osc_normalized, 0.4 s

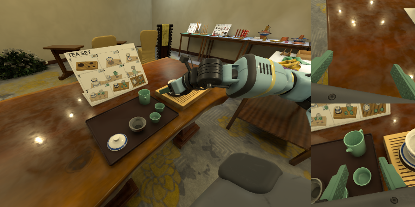R 578 -336 904, 79 15 -60, 19 -98 1, 56. L 557 349 936, 79 -13 -60, -20 -98 -4, 105. Base. Head -33 38. Camera 232 -47 1165, 66 -43 -61, -55 -84 0

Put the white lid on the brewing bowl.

[-0.182, 0.569, -0.083, -0.016, 0.047, 0.337, -0.02, 0.000, 0.000, 0.000, 0.000, 0.000, 0.000, -0.90, 0.000, 0.000, 0.000, 0.000, 0.000]
